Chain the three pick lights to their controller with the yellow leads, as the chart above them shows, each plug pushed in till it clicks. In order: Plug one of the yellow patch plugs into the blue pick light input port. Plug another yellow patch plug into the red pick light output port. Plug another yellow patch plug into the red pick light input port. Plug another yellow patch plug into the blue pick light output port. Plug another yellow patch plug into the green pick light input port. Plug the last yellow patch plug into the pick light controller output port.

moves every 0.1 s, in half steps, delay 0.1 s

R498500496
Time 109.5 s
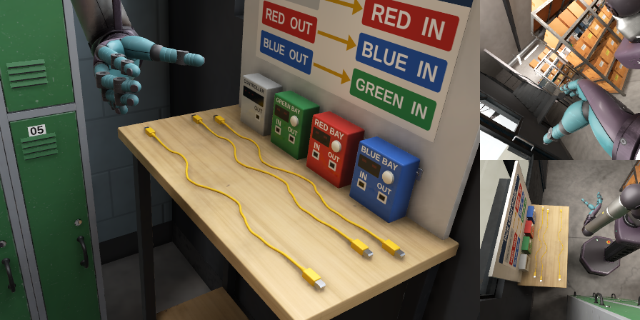C529 R483543389584495446445493416096t515488623i521606624m504606625r487607622l472604602e431468423

hold
R501506490504502501500
R503516481511504502500
R507530468522508506500
R508544459532512507500
R509558449541516508500
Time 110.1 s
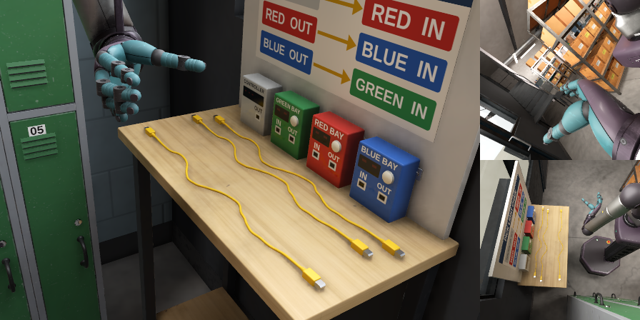C529 R483545387583498444444495417096t515488623i521606624m504606625r487607622l472604602e433468422

R507570444550518507500
R505582443560522505500
R504590447568524502500
R506594454575528497500
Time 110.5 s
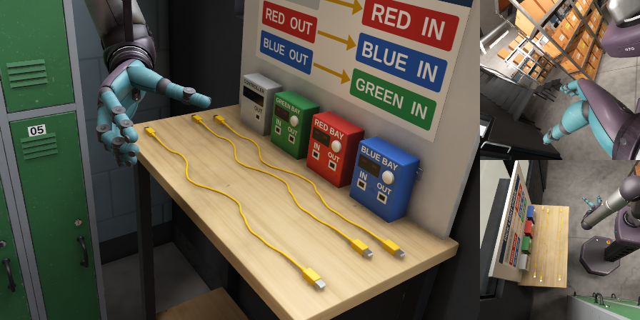C529 R485555379578515439437512423096t515488623i521606624m504606625r487607622l472604602e437465416

R508594464580530494500
R513590477584532487500
R519582490588534480500
R530570500589536472500
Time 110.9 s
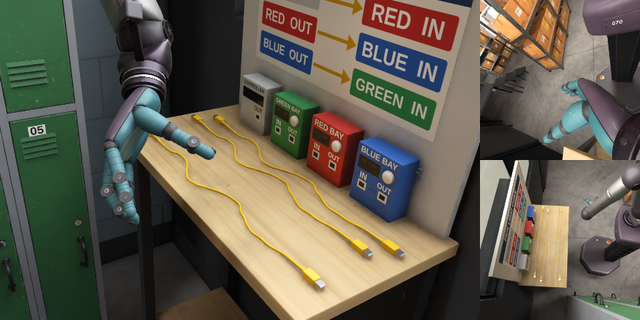C529 R486574372567543440426546451096t515488623i521606624m504606625r487607622l472604602e441461405

R544552507587536465500
R557532511586536458500
R565516518581534454500
R564504530575528455500
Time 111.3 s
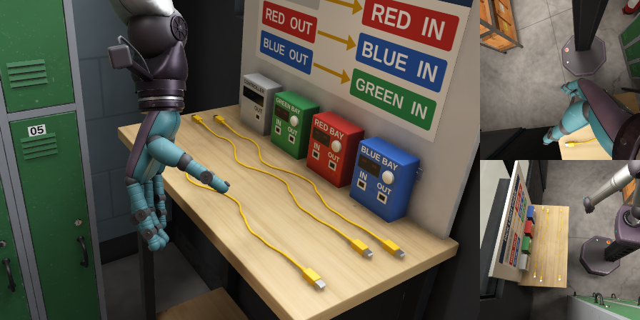C529 R492585373565558451432573497096t515488623i521606624m504606625r488607622l472604602e442457392

R563494538570524455500
R561482536561520456500
R561470528554520455500
R558462517546518458500
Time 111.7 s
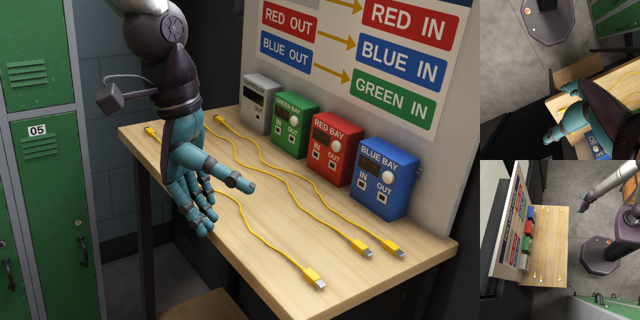C529 R504585379574557464456581539096t515488623i521606624m504606625r487607622l472604602e441454383

R551458509539516460500e491492471
R545458500532514464500e493494475
R538462494524514470500e493496481
R528468493516510476500e495498485
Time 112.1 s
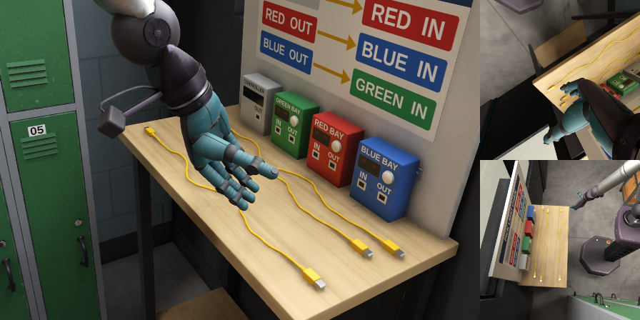C529 R514578381583547469480576562096t515488623i521606624m504606625r487607622l472604602e439453378

R518478495510506482500e497498492
hold
R503494497
hold
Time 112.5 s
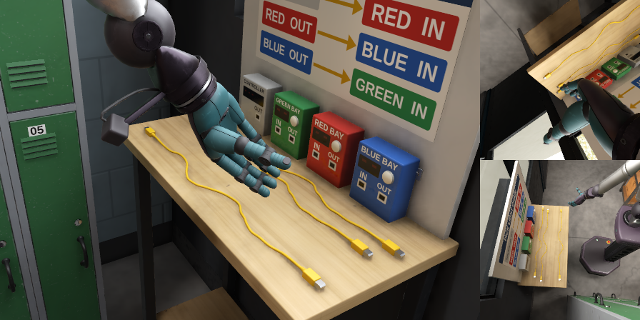C529 R518574381586540468492573568096t515488623i521606624m504606625r487607622l472604602e438452376

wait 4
R497498497
hold
hold
hold
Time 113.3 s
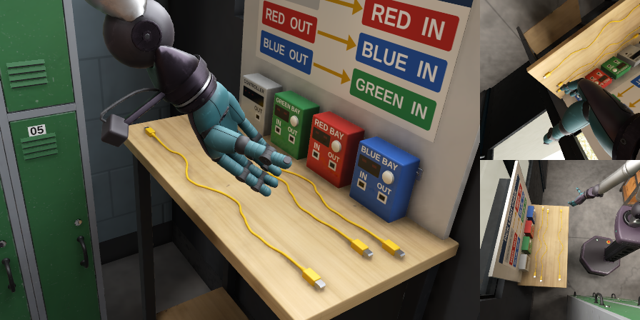C529 R518574380586539468492573568096t515488623i521606624m504606625r487607622l472604602e438452376

hold
B505503500
B515509500
B529518500
B540525500
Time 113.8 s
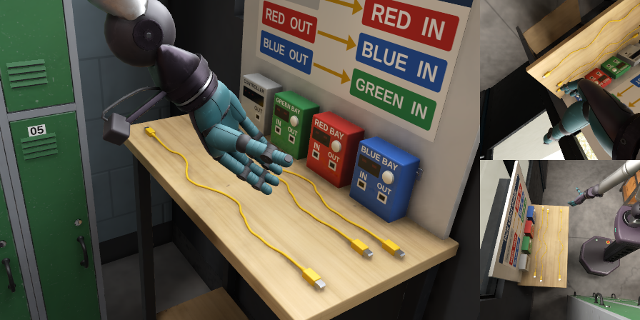C529 R519573382586539468492573568096t515488623i521606624m504606625r487607622l472604602e440452378

B547529500
B548530500
B545528499
B537523499
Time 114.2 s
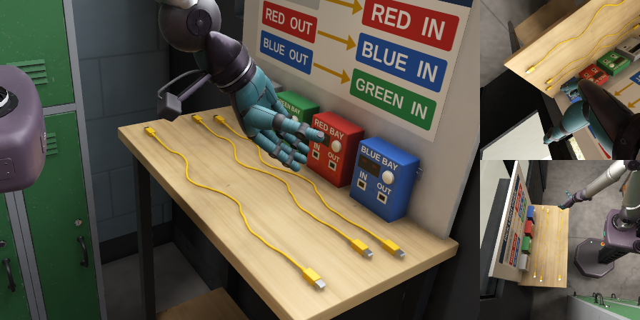C529 R532574401586539468492573568096t515488623i521606624m504606625r487607622l472604602e452452396

B526515500
B512507500
hold
R495498493
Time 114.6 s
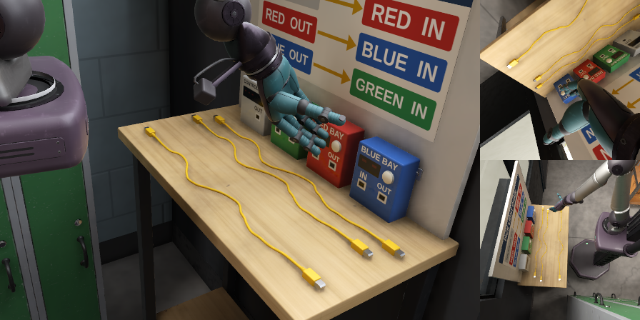C529 R540574413586539468492573568096t515488623i521606624m504606625r487607622l472604602e460452408

hold
hold
hold
hold
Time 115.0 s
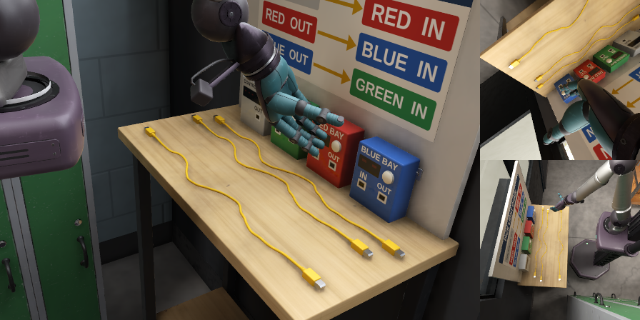C529 R539574412586539468492573568096t515488623i521606624m504606625r487607622l472604602e460452408

hold
hold
Ri499500500m500496500
Ri498500500m500476497r500484501l500495502
Ri496500500m501450480r500456492l502471507
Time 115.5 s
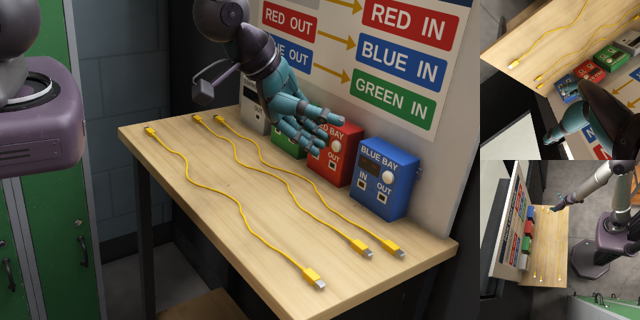C529 R539574412586539468492573568096t515488623i521606624m504606625r487607622l472604602e460452408

Ri495500500m502447456r502439465l506443491
Rm502468458r503455448l507443463
Rm501490476l504470455
Rm500498493l500494469
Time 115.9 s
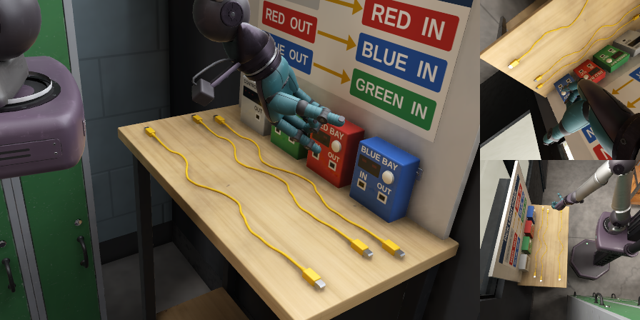C529 R539574412586539468492573568074t515488623i516605624m505548592r489548598l476555602e460452408

Rm500499495l500500491
Rt500503501i500497501r500501496l501501496
R498504496506506500500t500512501i500488501
R497512492511514499500t500511501i500488501
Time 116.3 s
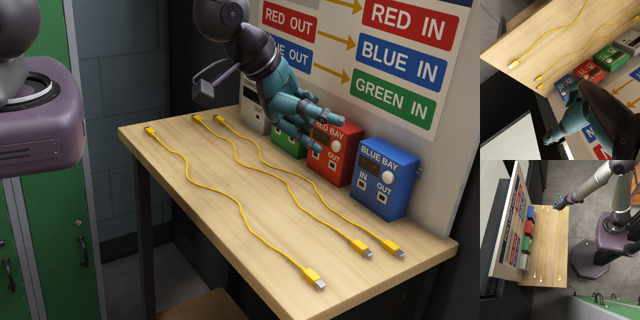C529 R539574412586539468492573568070t515488623i515603625m506544575r490540569l479538562e460452408

R495522488520524499500t500512500i500490499
R495528482527532500500t500511500i500490500
R496532480531536498500t500512500i500489500
R495534479531538498500t500512500i500488500
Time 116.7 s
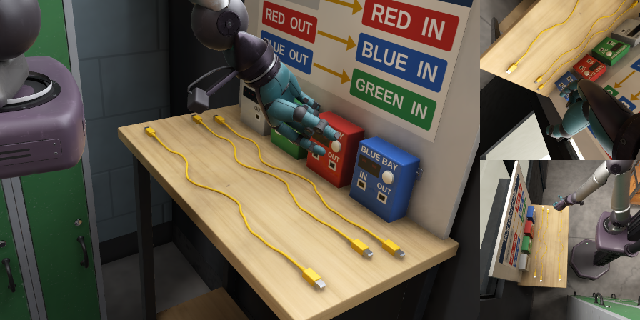C529 R539577410582542462501566575046t515504624i515587625m506544574r490540567l479539560e463454407

R493536481531540498500t500511500i500489500
R493538481531540498500t500510500i500495500
R495540482531540495500t500508500i500495500
R496542480531540495500t500503499i500492498m500500499r500500499l500500499
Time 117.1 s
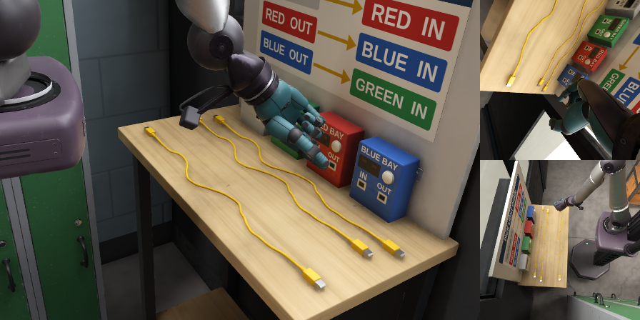C529 R538583407573550453519551584025t515519625i515574626m506544574r490540567l479539560e470457406

R496544480531540495500t500501500i500497500m501500500l500499500
R496544480530540497500t500506499i500494499m500500499
R496546480528540496500t500501500i500501500m500500501
R496548480528540493500t500505499i500495499m499500500l500500499e556546483
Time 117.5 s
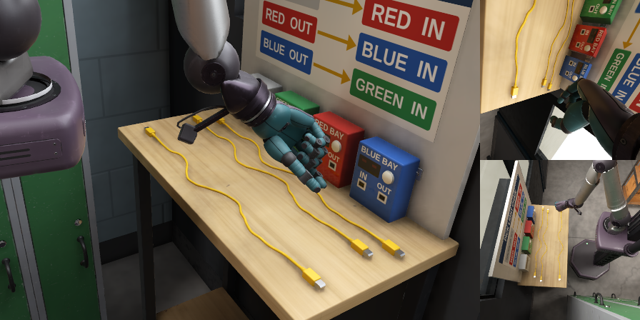C529 R537591403562557446540536584018t515523624i515568625m507543574r490540566l479539560e478463404

R495550482528542493500t500498501i500503501m500500501l500501500e558552480
R495552482528542490500
R496552483528542490500
R496556486526540489500
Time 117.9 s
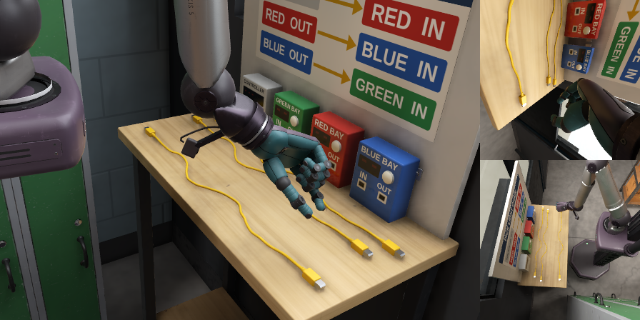C529 R536600400551564443561520577017t515524624i516569625m506543574r490540566l479539560e488471401

R497556489525538487500
R497554492523536486500
R498552493518528489500
R500548494512518495500
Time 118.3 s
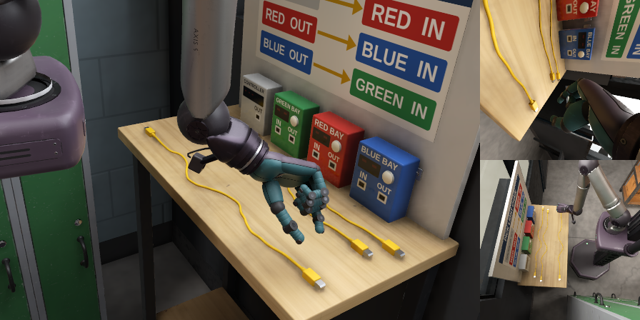C529 R536609398542570442578505563019t515523625i516570626m506543574r490540566l479539560e498482399

R497536497506510500500
R499520499
hold
hold
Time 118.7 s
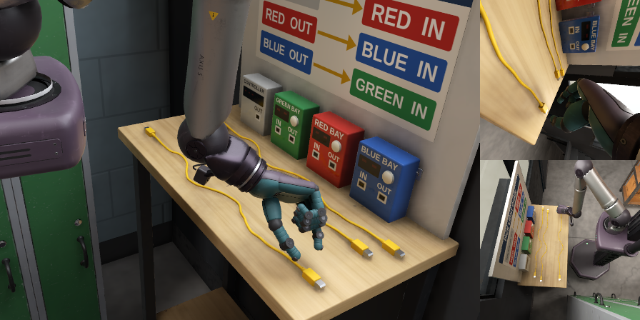C529 R536616398538572442583500556019t515523625i516570626m506543574r490540566l479539560e502490399

hold
R501508496
R507518493
R509530490e516532485
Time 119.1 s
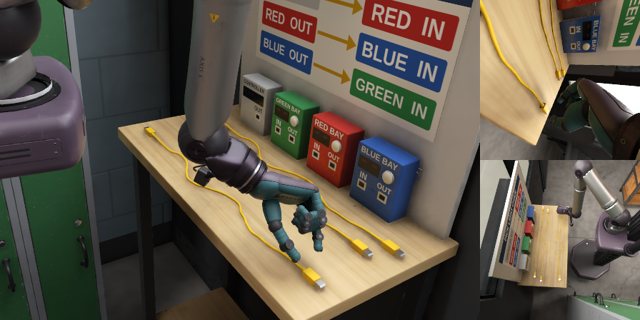C529 R536617398538572442583500556019t515523625i516570626m506543574r490540566l479539560e503490399

R509534490t500503499i500498499e518538486
R505534491t500502500i499499500
R504530493t500506500i500496500
R501526496i500496500
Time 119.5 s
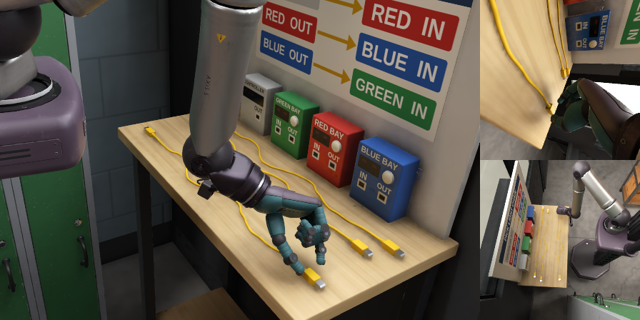C529 R537623396538572442583501556016t515525624i515569625m506543574r490540566l479539560e505496397

R500520497t500505500i500495500
Rt500505500i500495500
R497504500t500505500i500495500
Rt500505500i501495500
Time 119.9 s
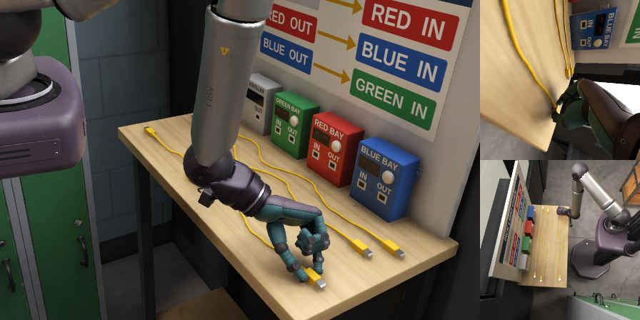C529 R538626395538572442583500556006t515532625i515562625m506543574r490540566l479539560e507499397

Rt500501500i500499500
Rt501512496i502488496m500500498r500500499l500500499
Rt503523490i504478490m500500497r500500497l500500497
Rt503530486i505471486m500500497
Rm500500497r500500497l501501497
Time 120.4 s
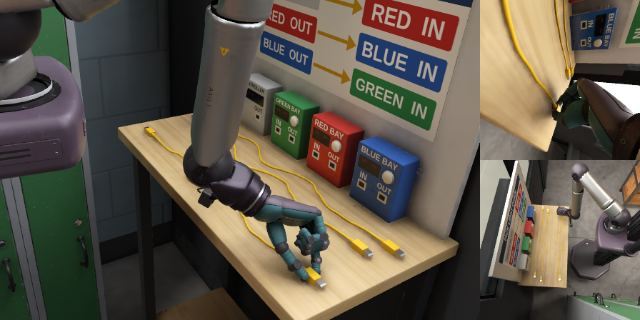C529 R538626396538572442583500556002t515535624i517560625m507543573r490540564l479539558e507500397

R499490501501498499500t504528487i504471486m500500497r500500497
R499470501m500500497r500500497l501501498
R500452506500492500500m500500497r500500497l500500498
R499442510500482500500
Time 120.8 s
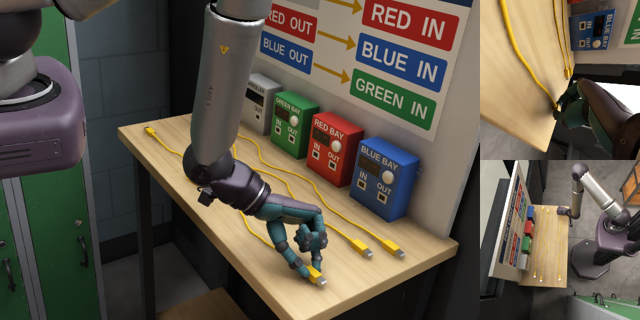C529 R538625396539572443583500556001t514536624i516560625m507544569r490540561l479540555e507498397

R498440517500470500500m500500497r500501497l500500498
R497440524500460500500
R499444531500454500500m500500497l500501498e462444474
R501450535500452500500m500501498r499501499e463450469
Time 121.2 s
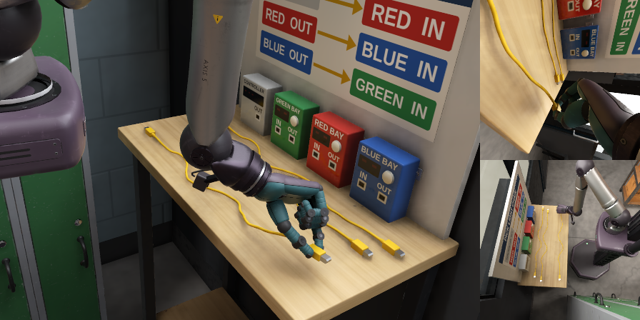C529 R538615399547572449574500567001t515536624i516560625m507544565r491541557l479541553e501488395

R502458540500450500500
R504464541500450500500
R505472542500450500500m500501499r500502499
R507476544500450500500
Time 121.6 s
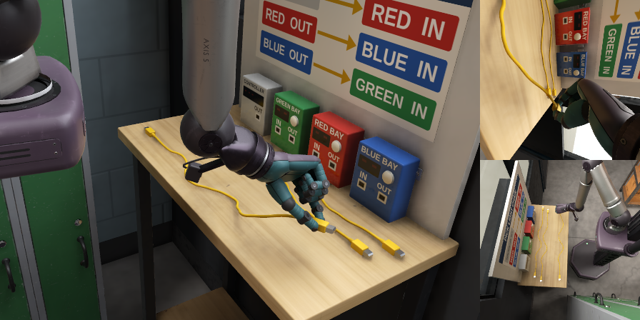C529 R539607406559572464552500585002t515536624i516560625m507545564r490542556l478541551e495480391

R508482545500450500500
R508486545500450500500
R509492543501450501500
R512494543501448501500
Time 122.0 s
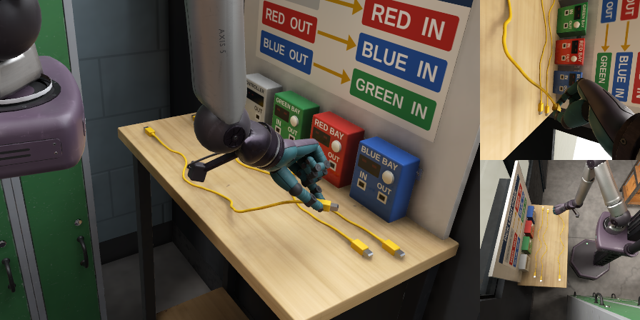C529 R541604414567572482525501597002t515536624i516560625m507546563r490543556l478541551e492477388

R514498545501448501500
R515504546500450500500
R517508547500450500500
R521512548501450499500t506528487
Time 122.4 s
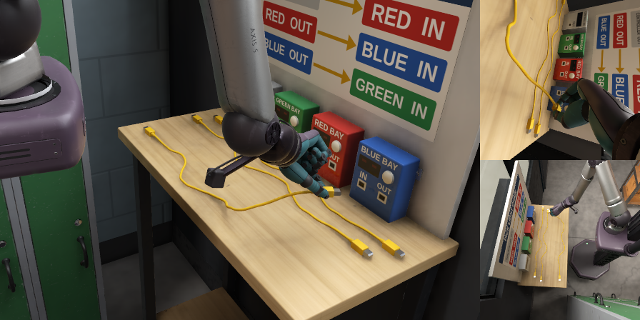C529 R544604423569572502496500600002t515536624i516560625m507546563r490543556l478541551e493478384

R524516548501450499500
R527522548501450501500
R530528548500450500500
R534534549500452500500
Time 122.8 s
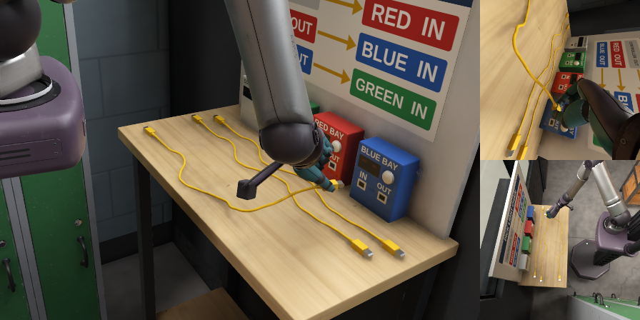C529 R548606432566572522468500595002t516535624i516560625m507546563r490543556l478541551e497484386

R540538549500462500500
R546540547
R546536544
R540528536500498500500
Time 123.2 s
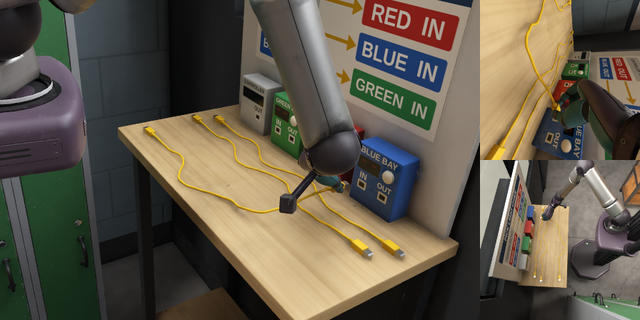C529 R554613440559572537447500585002t517536624i516560625m507546563r490543556l478541551e504493392

R530516524t502528488
R516508512
hold
hold
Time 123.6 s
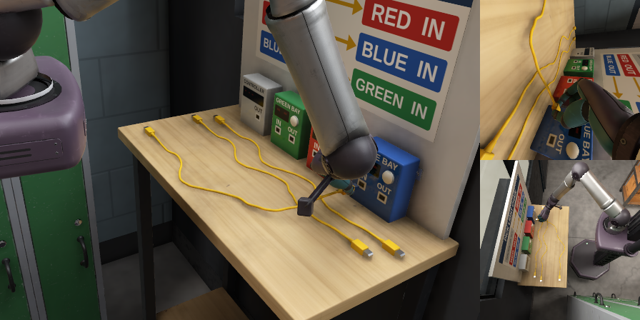C529 R560617445558572538446500584003t517535624i516560625m507546563r490543556l478541551e507499396

hold
hold
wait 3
R504496501500492500500
R513496504500486500500
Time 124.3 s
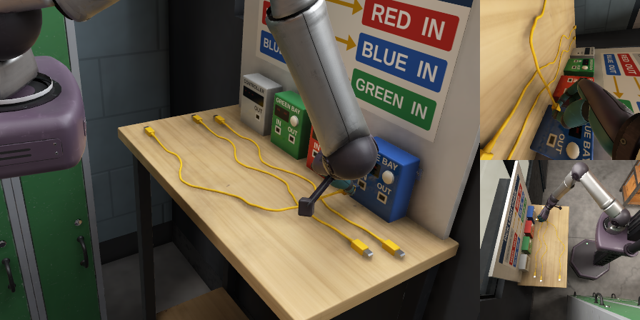C529 R561617446558572538446500584003t517535624i516560625m507546563r490543556l478541551e507499396

R516498506500486500500
R515498508
R512498508
R507498507
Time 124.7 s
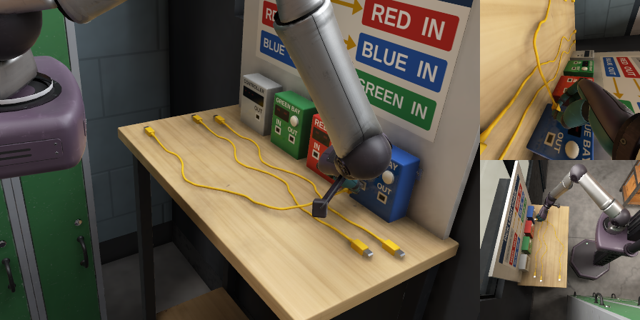C529 R563616447556572542441499580003t517535624i516560625m507546563r490543556l478541551e508501398

R506498505t501528488
hold
hold
hold
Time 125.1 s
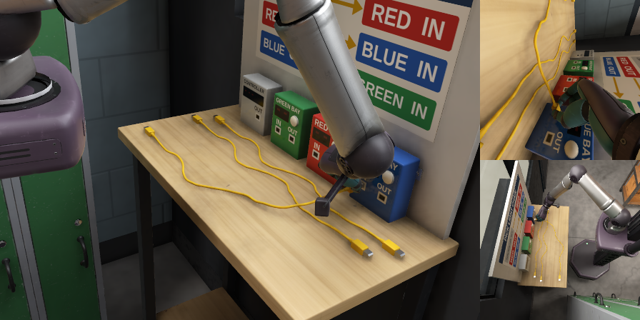C529 R564616447555572542440500580002t517535624i516560625m507546563r490543556l478541551e508502399

R509498502t501529487i506470485
R513498504t501530486i506469484
R519498506
R517498508
R520496510e503510500
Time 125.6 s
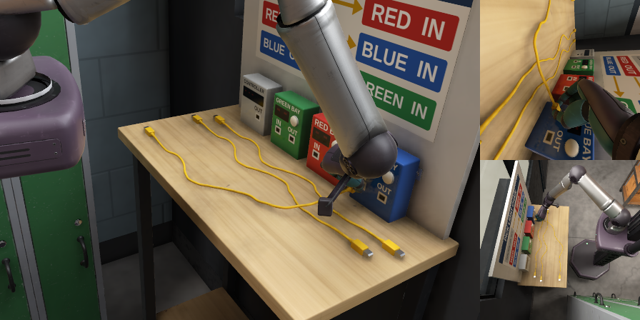C529 R565616448555572542440499580002t517536624i516560625m507546563r490543556l478541551e509503399

R522496512
R523496510
hold
R516496506
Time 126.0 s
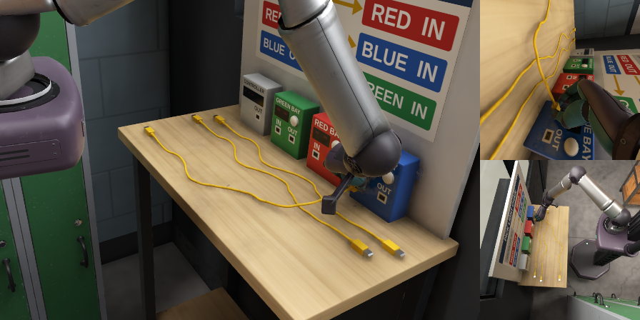C529 R566616448555573542440499580002t518536624i517560625m507546563r490543556l478541551e509504399

Rt501530485
R509498502
R501500501
R494500497
R490500496
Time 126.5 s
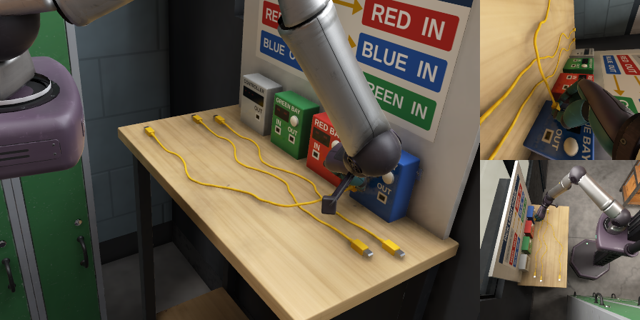C529 R566616448555572542440499580002t518537623i517561625m507546563r490543556l478541551e509503399

hold
hold
hold
R496498499t502524490i504476489
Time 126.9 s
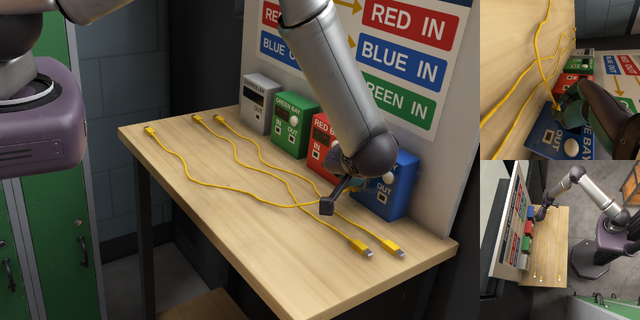C529 R566617448556572542441500580002t516536624i516560625m507546563r490543556l478541551e509503399

R499496499t501508497i501491497
Rt500499500i500501500
Rt500497500i500503500
R497492497t500495500i500504500
R493488496t499489500i499509500m500498504r500498504l500499502
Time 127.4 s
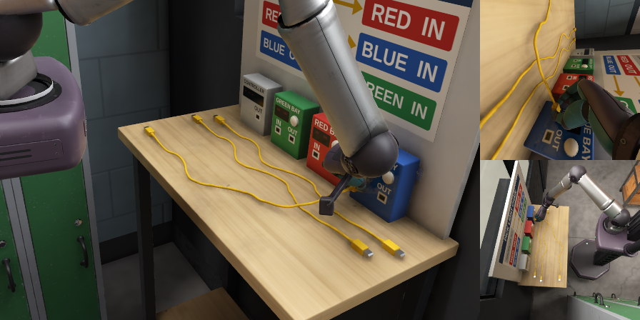C529 R566616448556572542441500580007t516533624i516564625m507546563r490543556l478541551e508503399

R482478500i499507500m500498507r500499503l500498505
R469470505t499495501i499503500m500498507r500498506l500499504
R447464517500506506500m499500506r500499504
R428464529502512513500i500499500m499500505r500500504l501500502
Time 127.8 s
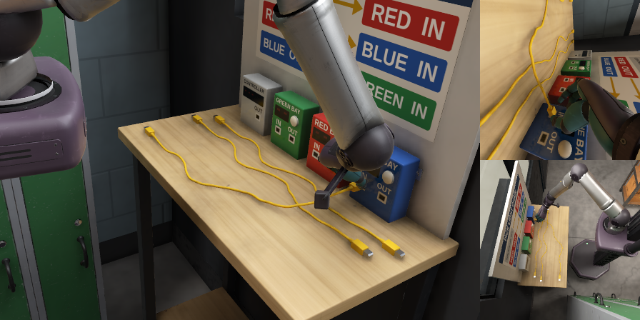C529 R563613448556572541441500580018t515524624i515571625m507543570r490541561l478540556e507499398

R412466544504522520500m500500502r500500502
R402472552506528527500m500501502r500500502l500500502
R401476556506532529500r500500502l500500502
R404482553506534532500r500500502e477462501
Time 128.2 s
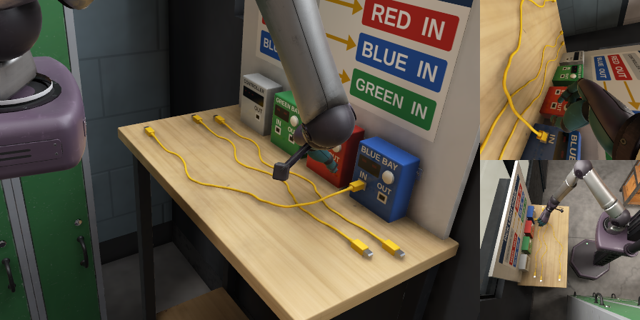C529 R548608455552577536452491587018t515524625i515570626m506543574r490541564l478540558e502490399

R409486553506536532500r500499501
R413490549506536535500r500499501l501499501
R418492547506536535500
R420492547508536534500
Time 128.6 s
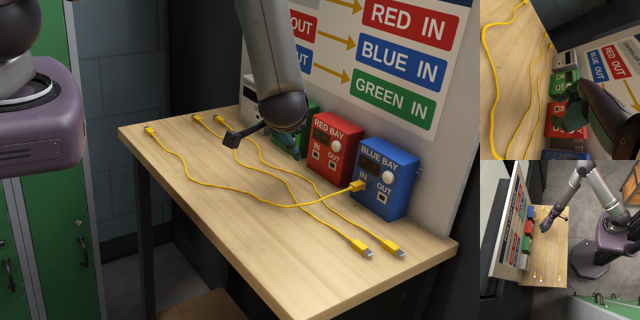C529 R535606463545584530471482594018t515524625i515570626m506544574r490540566l479539559e499484400

R423494547506536532500
R426494547506534532500
R427496545506534532500
R427496545506534532500
